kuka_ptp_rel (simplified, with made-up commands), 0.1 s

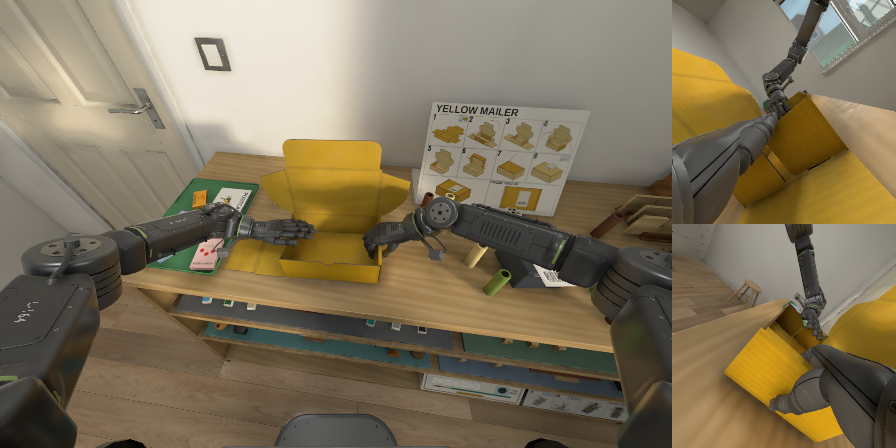R joints 64 47 -86 91 110 -43 -57, 502 -109 36, 2 16 -99, 15 98 16, 10, tips 11 29 106, 19 50 105, 3 51 105, -10 63 102, -24 79 90. L joints 67 36 -101 56 -11 63 72, 531 121 18, -10 -54 -84, -6 84 -53, 23, tips 39 -89 62, 22 -120 81, 4 -129 85, -15 -122 82, -33 -102 72. Torso joints 765. Base. Head 0 49. Camera 130 -1 582, 66 0 -75, 0 -100 0

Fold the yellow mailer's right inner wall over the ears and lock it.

R: PTP_REL {A1 0.08, A2 0.01, A3 0.02, A4 0.10, A5 -0.08, A6 -0.04, A7 0.17}
R: GRIP(0.3)
L: GRIP(26.4)
